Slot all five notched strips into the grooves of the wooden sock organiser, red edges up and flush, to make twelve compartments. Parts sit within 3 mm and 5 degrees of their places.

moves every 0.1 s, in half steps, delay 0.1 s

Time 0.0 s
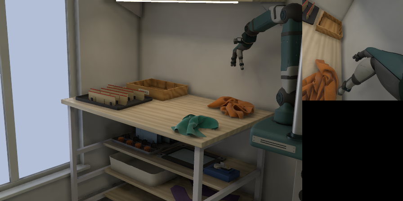C515 R615592774499600500479500598096t515488623i521606624m504606625e644520662

hold
E507502
E526508
E554516
E586525
E615533
E639540
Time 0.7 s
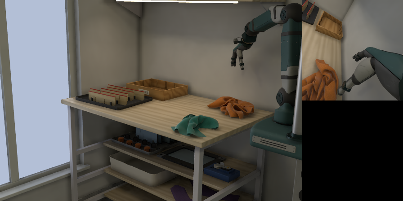C515 R615592774499600500479500598096t515488623i521606624m504606625e644520662

E656545
E665548
E666548
E658545
E641541
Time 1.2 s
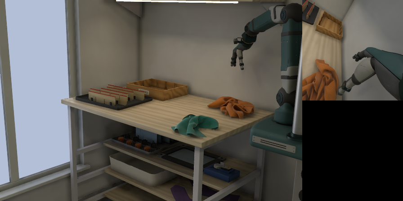C515 R615592774500600500479500598096t515488623i521606624m504606625e644520662

E618534
E588526
E555516
hold
hold
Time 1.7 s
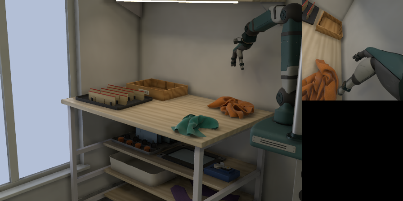C515 R615592774500600500479500598096t515488623i521606624m504606625e644520662

hold
hold
hold
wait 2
E490498
E468495
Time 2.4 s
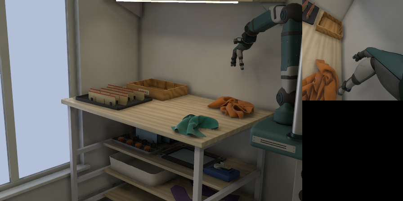C515 R615592774500600500479500598096t515488623i521606624m504606625e644520662

E438490
E406485
E377480
E355476
E341474
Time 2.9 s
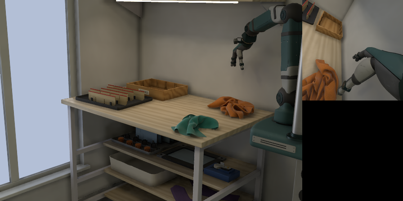C515 R615592774500600500479500598096t515488623i521606624m504606625e644520662

E336474
E340474
E352476
E372479
E400484
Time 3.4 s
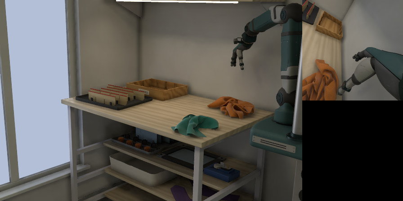C515 R615592774500600500479500598096t515488623i521606624m504606625e644520662

E433490
hold
hold
hold
hold
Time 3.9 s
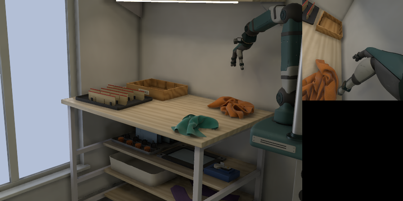C515 R615592774500600500479500598096t515488623i521606624m504606625e644520662

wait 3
B500500501
B500500505
B500500512
B500500519
B500500524
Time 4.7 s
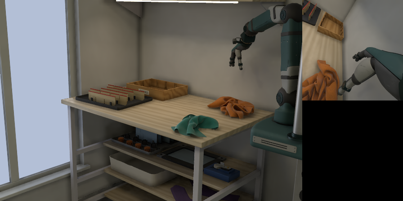C515 R612592773499600500477500597096t515488623i521606624m504606625e644520662

B500500530
R498500499 B500500536
B500500542
B500500547
B500500552
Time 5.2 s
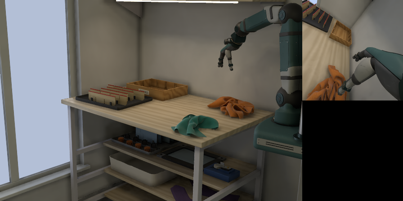C515 R596592766499600500465500594096t515488623i521606624m504606625e642520660

B500500557
B500500562
B500500566
R499500498 B500500570
B500500574
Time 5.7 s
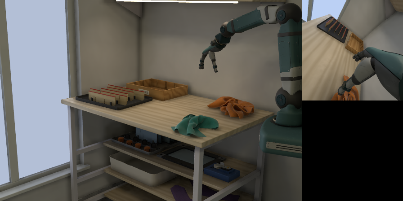C515 R567592747500600500443500582096t515488623i521606624m504606625e637520655

B500500577
B500500580
B500500582
B500500585
B500500587
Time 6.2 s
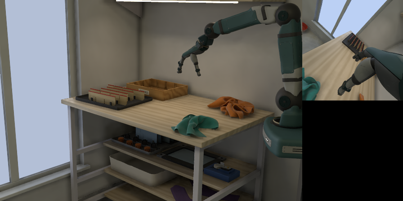C515 R540592716500600499421500562096t515488623i521606624m504606625e634520649

B500500588
B500500588
R498500498 B500500588
B500500589
B500500588
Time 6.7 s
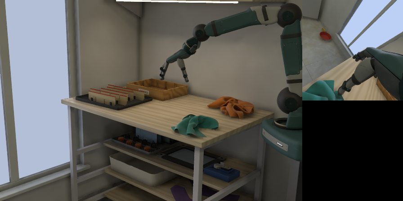C515 R524592679500600499407500536096t515488623i521606624m504606625e633520642

B500500587
B500500586
B500500585
B500500582
B500500579
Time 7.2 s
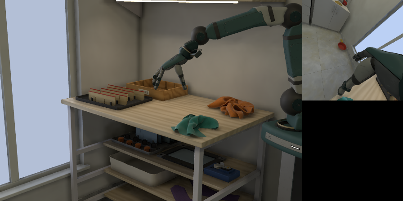C515 R519592631500600499400500502096t515488623i521606624m504606625e634520633

R500500500 B500500576
B500500573
B500500569
R500500500 B500500564
B500500560
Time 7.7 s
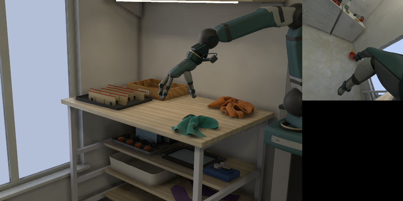C515 R525592599500600499402500479096t515488623i521606624m504606625e636520628

B500500555
R500500500 B500500551
B500500545
B500500539
R500500500 B500500534
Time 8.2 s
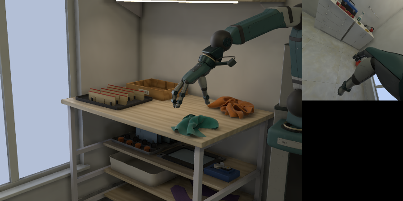C515 R535592575500600499408500461096t515488623i521606624m504606625e639520625

B500500528
R499500501 B500500522
B500500516
R498500501 B500500510
B501500503
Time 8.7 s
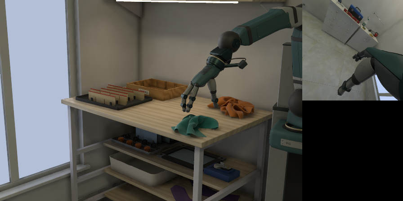C515 R541592565500600500412500453096t515488623i521606624m504606625e641520623

B507500498
B518500494
B531500491
B543500488
B552499486
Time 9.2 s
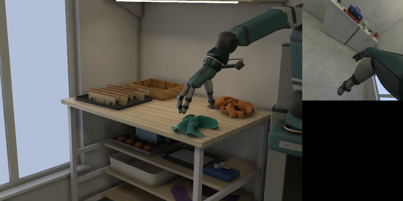C515 R534592557500600499411500455096t515488623i521606624m504606625e635520613

B559499483
B564499483
R500500500 B567499483
B567499481
B564499482
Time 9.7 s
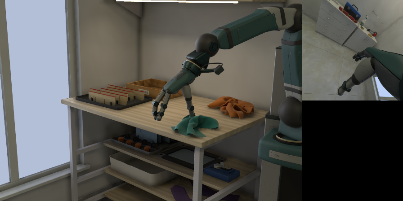C515 R515592537500600500408500460096t515488623i521606624m504606625e621520591

B559499484
B552499486
B542499489
B531500492
B519500496
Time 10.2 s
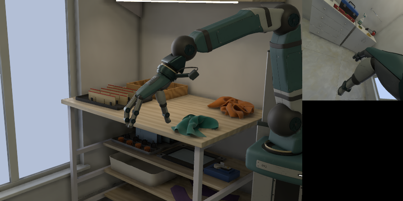C515 R496592521500600500406500465096t515488623i521606624m504606625e604520567

hold
B503500497
B505500494
B510500489
B514500485
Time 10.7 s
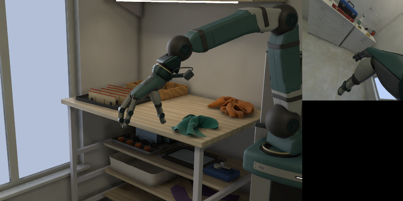C515 R493592520500600499406500466096t515488623i521606624m504606625e600520563

B518499481
B521499477
B525499473
R499500502 B529499470
B533499466
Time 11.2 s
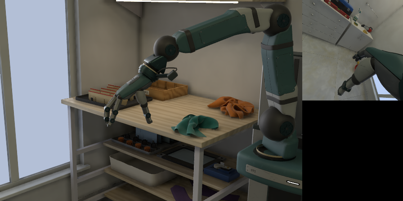C515 R482592522500600499403500474096t515488623i521606624m504606625e593520557

B536499462
B540498458
B543498454
B546498452
B549498449
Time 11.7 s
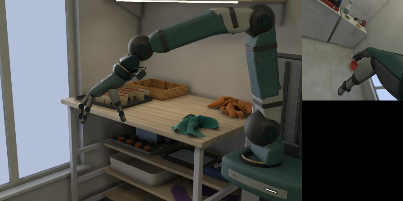C515 R459592529500600500400500491096t515488623i521606624m504606625e573520543

B553497445
B556497441
B558496439
R499500502 B560496436
B563496434
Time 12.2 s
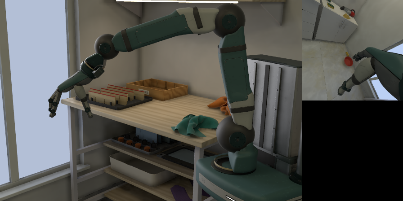C515 R432592543500600500401500513096t515488623i521606624m504606625e547520532

B565496432
B567495429
R502500502 B569495427
B571495427
B573495424
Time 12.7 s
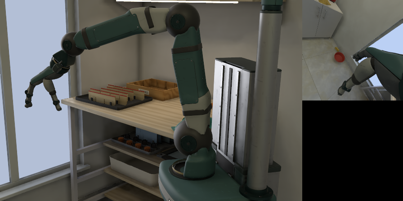C515 R407592565500600500407500536096t515488623i521606624m504606625e520520527

B574494422
B576494420
B576494421
B577494420
B577494418
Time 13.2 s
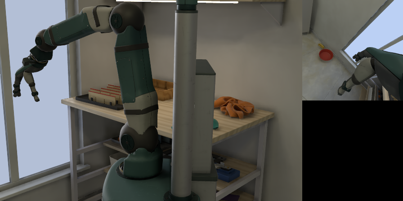C515 R384592598500600500421500562096t515488623i521606624m504606625e481520530

B578493418
R501500502 B578493418
B578493419
B578494420
B578494420
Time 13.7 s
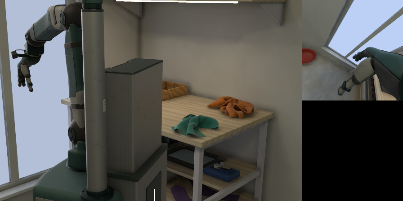C515 R373592640500600500444500583096t515488623i521606624m504606625e444520545

B577494420
B577494420
B576494422
B575494423
B573494424
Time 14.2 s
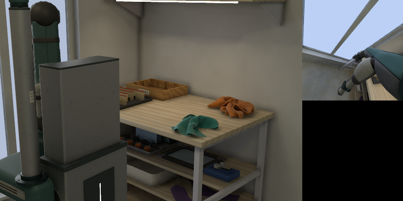C515 R373592682500600500471500596096t515488623i521606624m504606625e413520570

B571494427
B570495429
B569495433
B566496434
B564496436
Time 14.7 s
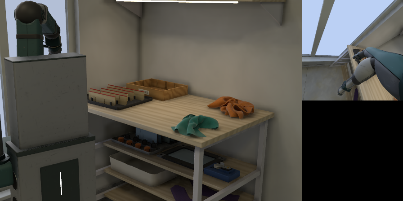C515 R387592722500600500502500600096t515488623i521606624m504606625e389520606

B561496438
B559496440
B557497444
B555497447
B551497449
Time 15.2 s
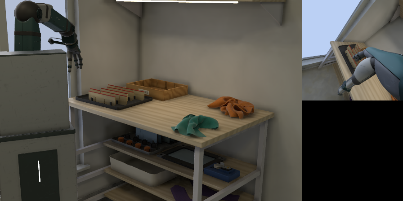C515 R403592746500600500522500597096t515488623i521606624m504606625e382520630

R500500500 B548498452
B545498457
B542498459
B538499462
B535499467
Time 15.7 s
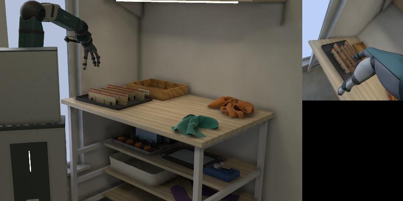C515 R422592765500600500541500591096t515488623i521606624m504606625e379520658

B532499470
B528499473
B524500478
B520500481
B516500484
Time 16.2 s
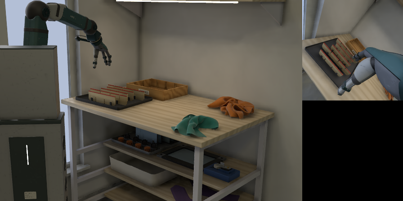C515 R433592774500600500549500587096t515488623i521606624m504606625e380520670

R498500500 B513500486
B509500490
B505500493
hold
hold
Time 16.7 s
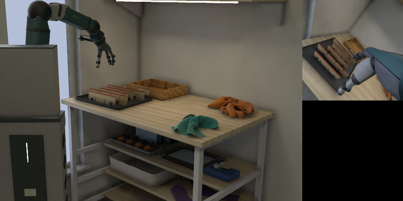C515 R436592777500600500552500585096t515488623i521606624m504606625e380520676

hold
hold
hold
hold
hold
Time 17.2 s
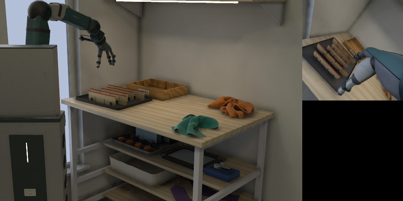C515 R437592777500600500553500585096t515488623i521606624m504606625e380520676

hold
B502500496
B507500487
B514500475
B521499465
R502500502 B527499455
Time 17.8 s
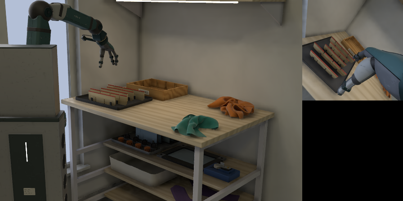C515 R443592777500600500557500582096t515488623i521606624m504606625e382520681

B531499448
R502502499 B536498440
B539498431
B542497425
R502500499 B544497421
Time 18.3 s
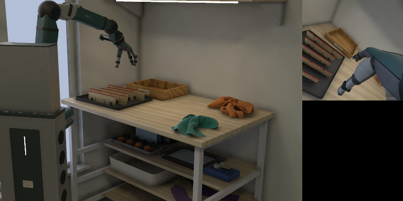C515 R467592777500600500572500569096t515488623i521606624m504606625e388520694

B546497420
B545497420
B544497421
B542497424
B540497430
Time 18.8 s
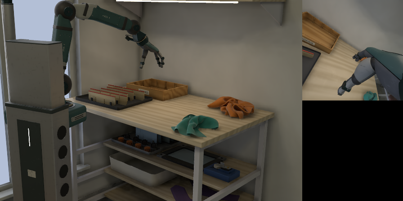C515 R502592769500600500589500546096t515488623i521606624m504606625e402520712

B535498437
R499498499 B531498445
B526498453
B520499464
B514499477
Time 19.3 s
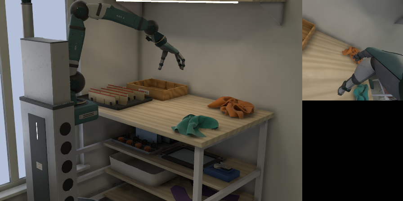C515 R528592755500600500597500523096t515488623i521606624m504606625e417520724

R498498499 B508499486
R499500502
hold
hold
hold
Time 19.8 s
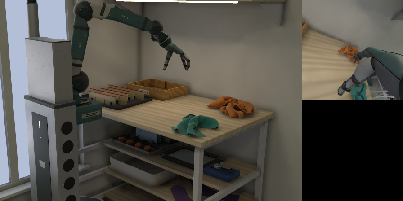C515 R531592753500600501598500521096t515488623i521606624m504606625e419520725

hold
hold
hold
hold
R487506515500496500500t500511501i500489501m500488500 B500500500
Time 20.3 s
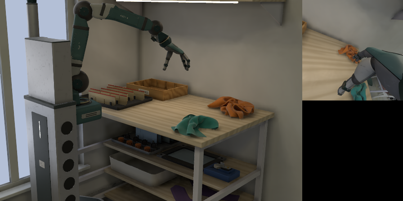C515 R531592753500600501598500520096t515488623i521606624m504606625e419520725

R471512536500490500500
R453520558500484500500t500512501i500487501m500488500
R443524572500482500500t500512500i500489500m500488500
R435530581502480501500t500512500i500489500m500488500
R432530584502478501500t500512500i500490500m500488500
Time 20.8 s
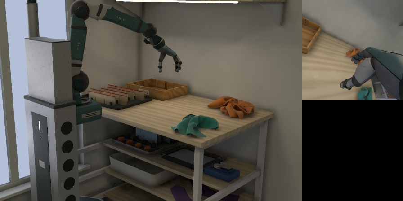C515 R521597765500600500595500532071t515504625i521589626m504590625e415520725

R431530586502476501500t500512500i500489500m500488500
R431530591503476502500t500511500i500489500m500488500
R429530589502478504500t500510500i500488500m500488500
R429530589502478504500t500509500i500487500m500488500
R429530589503476502500t500509500i500494500m500495500
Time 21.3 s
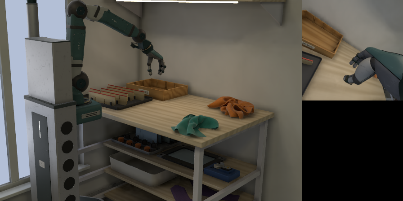C515 R503605786498600501586501551037t515520625i521572626m504571626e411520724

R428530591503476502500t500509500i500493500m500494500
R428530591503478502500t500503499i500495499m500498499
R428530591502478504500t501513496i500487497m500492498
R426532590502478504500t500503499i500496499m500498499
R426532590503476502500t501511497i500494498m500497499
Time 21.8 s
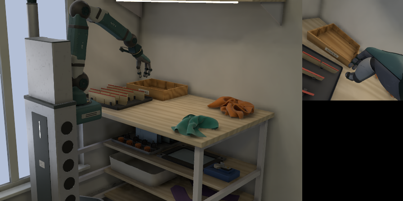C515 R486613808496600502574502568013t516533623i521558624m504562624e414520728

R427530588503476502500t500496502i500504501m500501501
R427530588502478501500t500504499i500499499m500498500
R428528587502478501500t499494502i500506502m500502501
R432528582502480501500
R445522566502484501500
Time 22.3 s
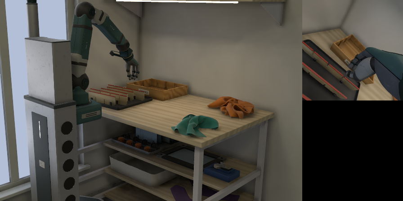C515 R468620830495600502558502581012t515534623i521560625m504562625e418521738

R459516545502490501500
R479506524
R490502510502498501500
hold
hold
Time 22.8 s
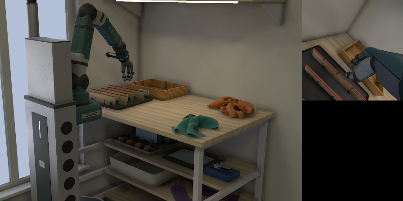C515 R462623838494600502553502585018t515531624i521563626m504563625e419523744

hold
hold
R497518493
R496540488
R499554487
R500556490500502500500t500505500i500494500m500495500
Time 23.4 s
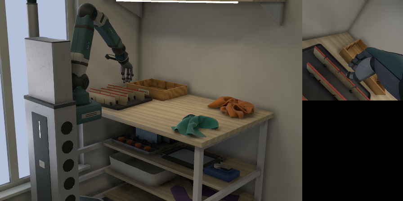C515 R461627837494600502553502585018t515531624i521563626m504563625e420523745

R500548493
R501536496i500494499
R501520498t500504500i500493499m500495500
R500508500t500504500i500494500m500495500
Rm500495500
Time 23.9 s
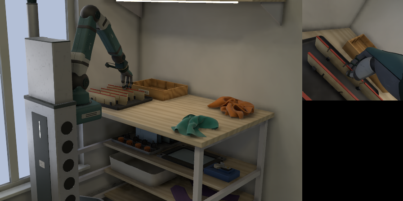C515 R461638835494600502553502585007t515535624i521556625m504558625e423525750

Rt500499500i500501500m500495500
Rt500502500i500497499m500500499
Rt501507498i499494498m500500499
R500498500t501512496i499491497m500499498
R500484500t501512496i499491497m500498499
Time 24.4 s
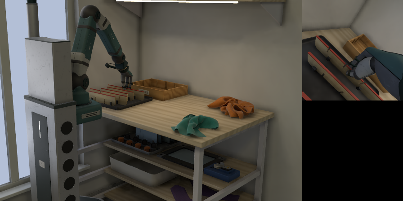C515 R461638835494600502553502585002t515537625i521554626m504553624e423525750

R500470500i499490496m500497499
R500458500
R500448500
R500438500t501511496
R500434500
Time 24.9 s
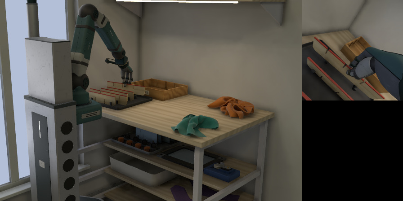C515 R461630835494600502553502585000t515538624i521552626m504553624e420523746

R500444500
R500460500
R500480500
R499492502
hold
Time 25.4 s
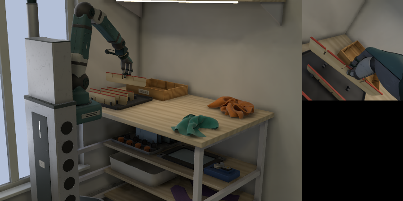C515 R461618835494600502553501585000t515538624i521552625m504553624e417522739

R500500500
R504500501
R519500508496502502500
R538500519493504503500
R562500533492508504500
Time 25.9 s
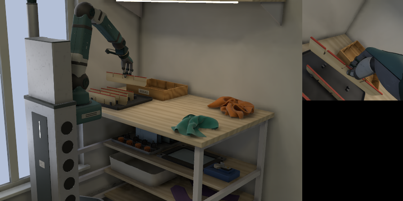C515 R463618836493600501554503584000t515538624i521552625m504553624e418522741

R583500542491512506500
R595500546490512508500
R598500545488512506500
R596500544490512508500
R596500544490512508500
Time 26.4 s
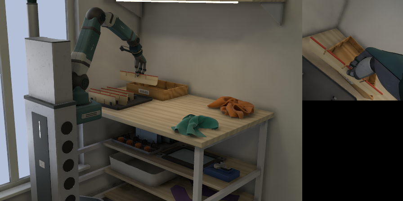C515 R485618847486599491562515577000t515538624i521552625m504553624e433532760

R588504541493512507500
R575510532494510505500
R547520520
R523528509499502502500
R506518502i500492497m500496498
